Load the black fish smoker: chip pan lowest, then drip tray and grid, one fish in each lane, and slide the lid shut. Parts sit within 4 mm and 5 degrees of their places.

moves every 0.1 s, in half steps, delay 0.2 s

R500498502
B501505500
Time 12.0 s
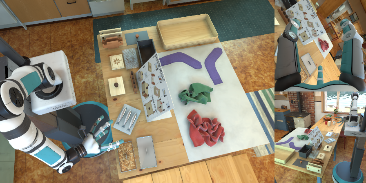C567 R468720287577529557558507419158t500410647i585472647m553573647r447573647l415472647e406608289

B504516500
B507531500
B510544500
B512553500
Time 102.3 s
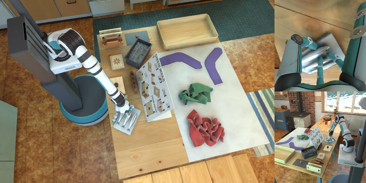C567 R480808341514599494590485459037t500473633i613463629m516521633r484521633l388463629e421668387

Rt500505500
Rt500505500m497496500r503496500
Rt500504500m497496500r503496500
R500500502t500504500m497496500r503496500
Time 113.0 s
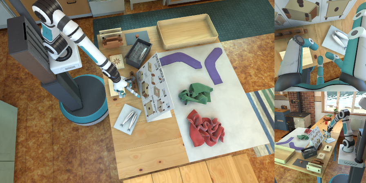C567 R483772363535592482422518440030t500477633i613463630m514519633r487519633l387463629e399644412

R490500415520564484500
R490500415520564484500
R491502418520562484500
R492506424520558486500
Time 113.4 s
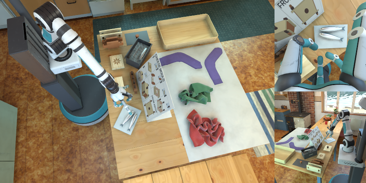C567 R482772344537591480407534486030t500477633i613463630m514519633r487519633l387463629e401646404

R492514440515544489500
R493518459510530492500
R497512479503516497500
R498502493500506500500
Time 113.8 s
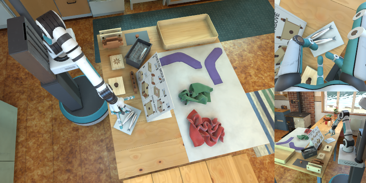C567 R480774328537590478414542529030t500477633i613463630m514519633r487519633l387463629e403650396

hold
hold
R500498502
hold
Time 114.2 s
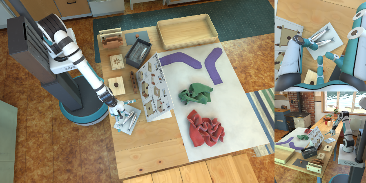C567 R480775325536590477417543536030t500477633i613463630m514519633r487519633l387463629e404652394

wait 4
R499498506
hold
hold
hold
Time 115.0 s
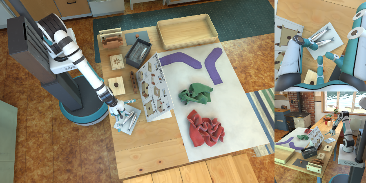C567 R480775325536590477417543536030t500477633i613463630m514519633r487519633l387463629e404652395

R505506495505500505500
R511514490509500513500
R518524484511500521500
R523530481514500526500
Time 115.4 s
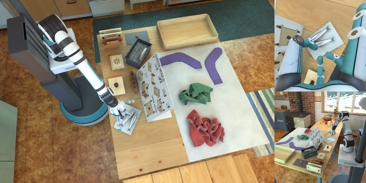C567 R481777325534592479416539537030t500477633i613463630m514519633r487519633l387463629e405652394

R526534477516500528500
R526534477517500531500
R524536477517500531500
R524538477517500531500
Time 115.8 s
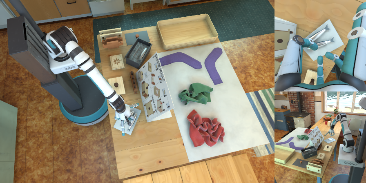C567 R485783321515598490410518540030t500477633i613463630m514519633r487519633l387463629e414662387

R524542479516500528500
R521546482513500524500
R513554489510500517500
R508558494506500510500
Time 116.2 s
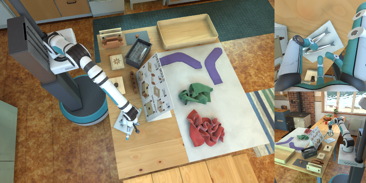C567 R490793316493600503409493541030t500477633i613463630m514519633r487519633l387463629e426682377

R503554497501500504500
R500542500
R498530501
R498518500
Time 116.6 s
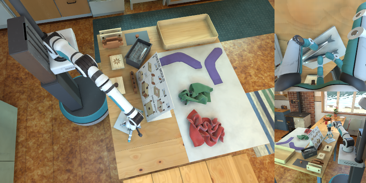C567 R492805315486599507410484540030t500477633i613463630m514519633r487519633l387463629e432699373

R498508500500500500500
hold
R498500501
Rt500502500m499498500r501498499
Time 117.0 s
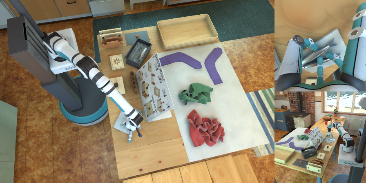C567 R492808315486599506410484540030t500477633i613463630m514519633r487519633l387463629e433702373

Rt500505500m497496500r503495499
Rm497496500
Rt500505500m497496500r503496500
Rt500499500m497496500r503496500
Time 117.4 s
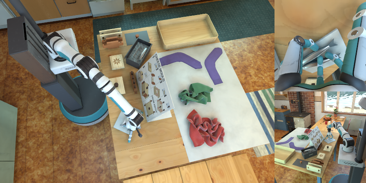C567 R492808315486599507410484540025t500480633i613463630m512517633r488516632l387463629e433702373

Rt500499500m497496500r500501500
Rm497496500
Rm497495500
Rt500501500m500499499r501499500
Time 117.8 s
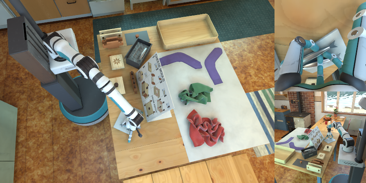C567 R492808315486599507410484540019t500481632i613463630m509513633r490514633l387463629e433703372

Rt500503498i498501501m499499497r502497498l502501502
Ri495502505m499499497r502496498l505502505
Rt500503498i494502505r502497498l507502506
Ri494502505m499498499l507502506
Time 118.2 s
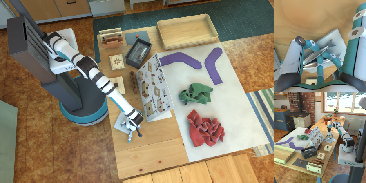C567 R492808315486599506410484540016t500482632i611464631m507511632r490514632l388464630e433702373

Ri494502505l506502504
Ri494502505l505502504
Ri494502504
Ri496501502m500498499l506502504
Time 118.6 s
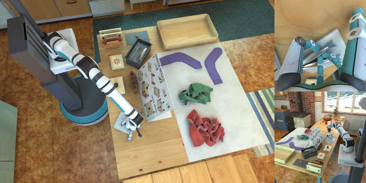C567 R492808315486599507410484540016t500482632i604466636m507511632r491514632l396466636e433702373

Ri499500501l504502503
R498492501i497501502
R498482501l503502502
R498472501i501500499
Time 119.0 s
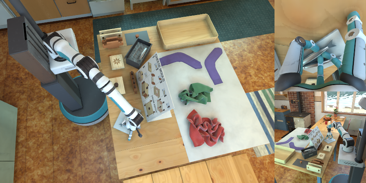C567 R492808315486599507410484541016t500482632i601467639m507511632r491514632l399467639e433702373

R498468501
R498456501l502501501
R498436501
R498414500l503501501
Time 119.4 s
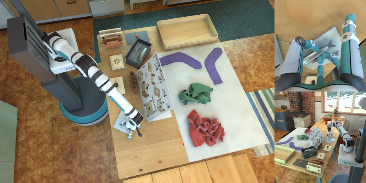C567 R492803315486599506410484540015t500482631i597469642m507511632r491514632l402468641e432699373

R498400501
R497400505500492498500m500499500r501497498l503501501
R494414515502478499500
R491438520502468499500
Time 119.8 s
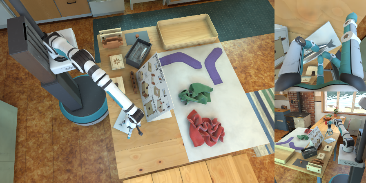C567 R492785315486599506410485540015t500482631i598468641m507510632r491514632l406470642e430691375

R492462523500466498500
R492476525501464496500
R492484525503462497500
R492488525503464497500
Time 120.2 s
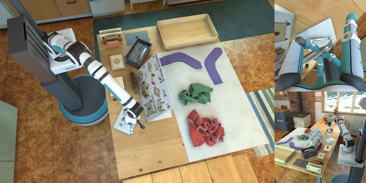C567 R491774319487599504403486518015t500482632i598468641m507510632r491514632l407470643e426680380

R492492525503464497500
R492494525503464497500
R490494524501464496500
R490496524501464496500
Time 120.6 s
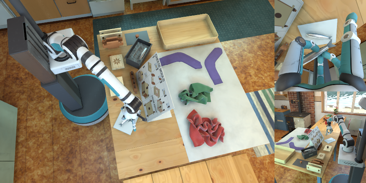C567 R489772324489599502401489491015t500482632i598468641m507510632r491514632l407470643e424674383

R492496525501462496500
R492498525503462497500
R492498525503464497500
R492496525503464497500
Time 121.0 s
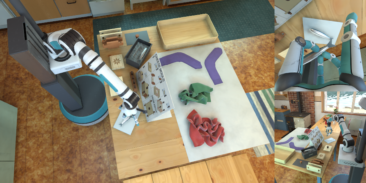C567 R488772329491600500407492464015t500482632i598468641m507510632r491514632l407470643e422668387

R492496525501464496500
R491496522501464496500
R491498522501464496500
R492496523502462499500
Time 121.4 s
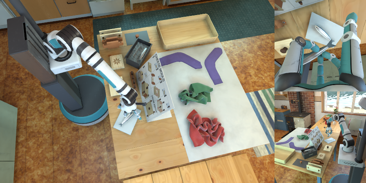C567 R487771334494600499420494440015t500482632i598468641m507510632r491514632l407470643e420664390

R492496525502462499500
R492496525501464496500
R490496524501464496500
R490498524502464499500
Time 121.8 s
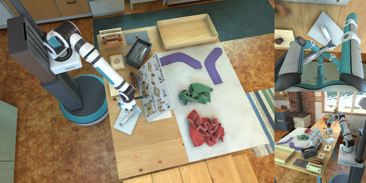C567 R486771338496600499440497420015t500482632i598468641m507510632r491514632l407470643e418661393

R492498525502464499500
R492498525502464499500
R492496525500462498500
R492496525500462498500
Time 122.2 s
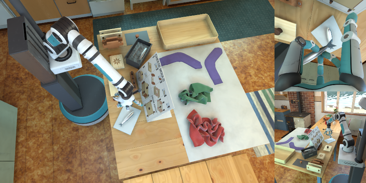C567 R484771343497600499464498407015t500482632i598468641m507510632r491514632l407470643e415658396

R492496523500464498500
R492498523502464499500
R490498524502464499500
R492496525500464498500
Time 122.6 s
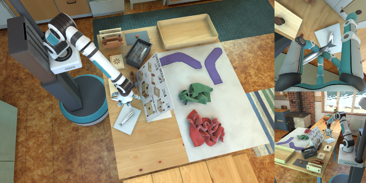C567 R483771348499600499490499400015t500482632i598468641m507510632r491514632l407470643e413655399

R492496525500462500500
R492498523500462500500
R492498523500464500500
R492498523500464498500
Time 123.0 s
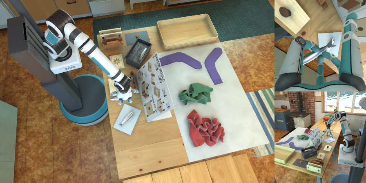C567 R482771353500600500518500402015t500482632i598468641m507510632r491514632l407470643e412653401

R492498525502464500500
R492498525502464500500
R492496523500462500500
R491496522500462500500
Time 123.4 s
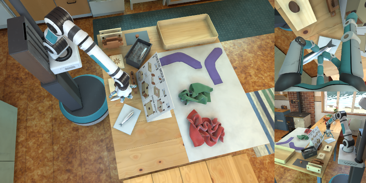C567 R481771358500600500544500410015t500482632i598468641m507510632r491514632l407470643e410651404

R492498525500464500500
R492498525500464500500
R492498523500462500500
R492498523500462500500
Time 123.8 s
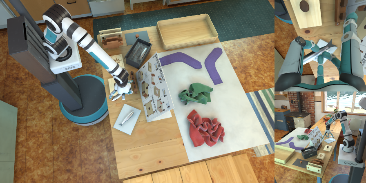C567 R479771363500600500567500426015t500482632i598468641m507510632r491514632l407470643e408649406

R492498523500464500500
R492496523500464500500
R492498525500464500500
R492498523500464500500
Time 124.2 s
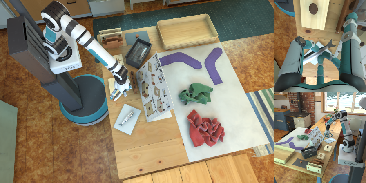C567 R478771368500600500585500447015t500482632i598468641m507510632r491514632l407470643e407648409

R492498523500462500500
R492496523500464500500
R492498523500466500500
R493498519500470500500
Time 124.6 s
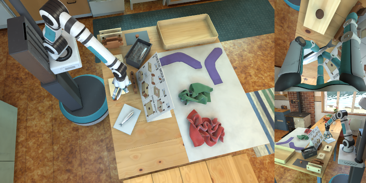C567 R477771373500600500596500473015t500482632i598468641m507510632r491514632l407470643e405646411

R494498515500476500500
R496498509502484500500
hold
hold
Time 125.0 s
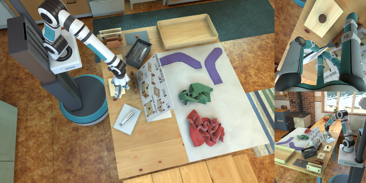C567 R476771377500600500600500493015t500482632i598468641m507510632r491514632l407470643e404645413

hold
hold
R497498505500492500500
R495498513500482500500
R495498519502474500500
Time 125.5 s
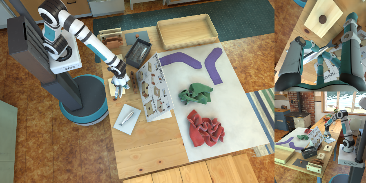C567 R476771377500600501600500494015t500482632i598468641m507510632r491514632l407470643e404645413

R495500521504468501500
R495500521504466501500
R494500523503466503500
R496498526503464503500
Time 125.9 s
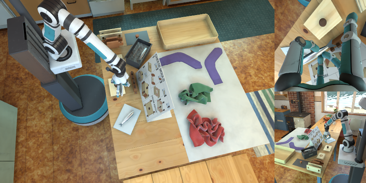C567 R475771381499600502599501512015t500482632i598468641m507510632r491514632l407470643e403645414

R496500526505462503500
R494500525506464501500
R496500526506464501500
R495498528504462501500
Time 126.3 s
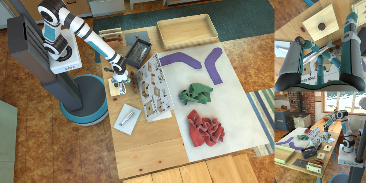C567 R474771386496600504592502538015t500482632i599468641m507510632r491514632l407470643e403645415

R495498528503462503500
R495500528503464503500
R497500528506464501500
R497500528506462501500
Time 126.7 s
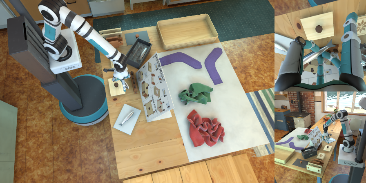C567 R473771392493600506579501562015t500482632i599468641m507510632r491514632l407470643e404645417

R498498526504462501500
R499498529503464503500
R499500529505464503500
R499500531506462501500
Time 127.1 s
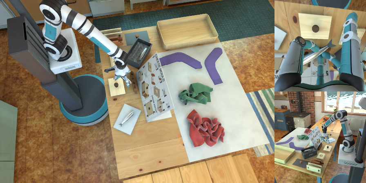C567 R473771398490599507558500581015t500482632i599468641m507510632r491514632l407470643e404645418

R499500531504464501500
R499498531504464501500
R501500531506462501500
R501500531506462501500
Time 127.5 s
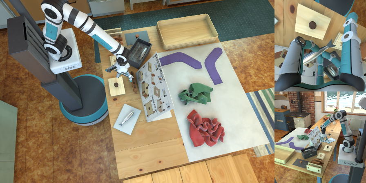C567 R473771404487599507534498594015t500482632i599468641m507510632r491514632l407470643e405645420

R500500533506464501500
R502500533506464501500
R504500534505464503500
R504498536505464503500
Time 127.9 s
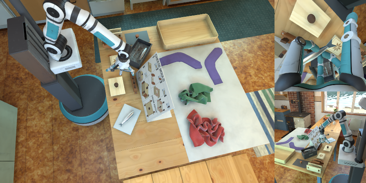C567 R473772411483598506507495600015t500482632i599468641m507510632r491514632l407470643e407645423

R506498536506462501500
R507500539506462499500
R509500541506464501500
R511500542506464501500
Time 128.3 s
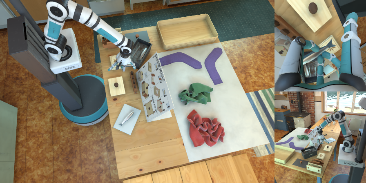C567 R475772419480598505480491597015t500482632i599468641m507510632r491514632l407470643e409646425

R514500545508464502500
R517500549508464502500
R520500552508464502500
R529500560510464502500
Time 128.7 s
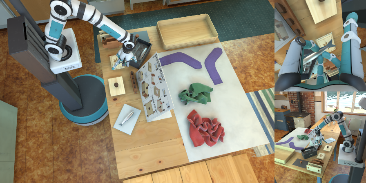C567 R477772428478597504454486588015t500482632i599468641m507510632r491514632l407470643e412647429

R535500568510464502500
R540500571510464502500
R542502572510464502500
R540506571510466502500
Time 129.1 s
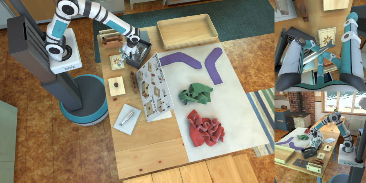C567 R483773441474597503433480571015t500482632i599468641m507510632r491514632l407470643e418651434

R537512567510468502500
R529520550508476502500
R519526531506484499500
R509518514504492499500
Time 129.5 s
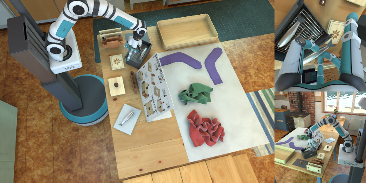C567 R492774457472596502417474550015t500482632i599468641m507510632r491514632l407470643e426658440

hold
hold
hold
hold
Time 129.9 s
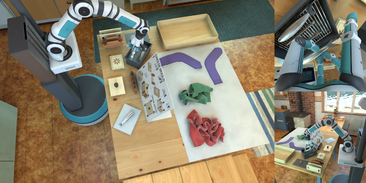C567 R495778461471596502414473543015t500482632i599468641m507510632r491514632l407470643e430662443

hold
hold
R499498496
hold
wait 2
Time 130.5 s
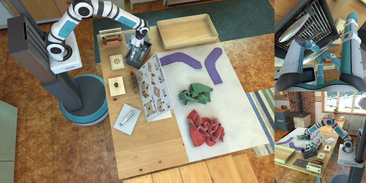C567 R495778461471596503414473543015t500482632i599468641m507510632r491514632l407470643e430662442

R498514500500498500500t500502499m501499500r500497498l498499500
R498530500t500501500i505498496r500498499l496499498
R498536501500498500500i506498496m501500500l495498497
R498530500i507498495l495498496
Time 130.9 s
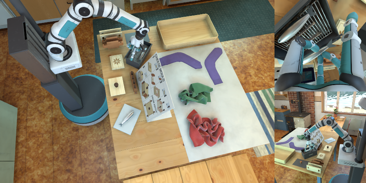C567 R495780461471596502414473542015t500482632i599468641m507510632r491513632l406470643e430662443

R498520500t500501499i506498495l494498496
R499516498i504498496l494498497
R499514498i503499497r500499500l495498497
R499512498i504499497l498499499
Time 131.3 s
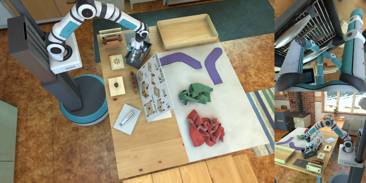C567 R495786461471596502413473542015t500482632i605466637m508511632r491513632l400467639e433665443

R498506500t500501500i502500498r500499500l502501501
R498502500t500499500i501500499r500500499l503501501
Rm501501500r499501499l503501501
R499498498t500498500i497501502l498499498
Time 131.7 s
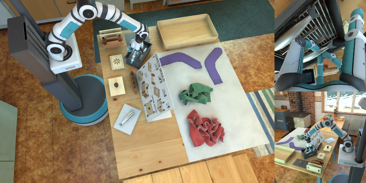C567 R495789461471596502413473542016t500482632i605466636m508511632r490513632l400467640e434666444

Rm501502500r499502500l497499497
Rt500498500m501502500r499502500l496499496
Rt500499500i499500501m501502500l496499496
Rr499501500l495499495
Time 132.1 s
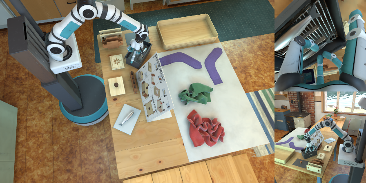C567 R495789461471596502413473542019t500480632i602467638m509512632r490514632l403469642e434666444

Rl495498494
Rt500501500l495498494
Ri504499497m501502500l494498494
Ri508497494m502503500r499501501l491497493
R499494498t500499500i509497493l494498496
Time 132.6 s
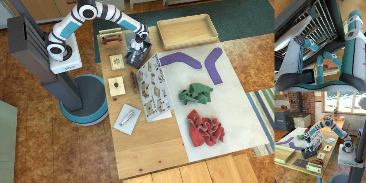C567 R495789461471596502413473542022t500479632i602467638m510513632r489516632l401468640e434666443

R499478498i507498494l492497495
R498456500i504499496l494498496
R499436498498504500500
R495430495497512497500t500498500m502502500r499502500l499500499
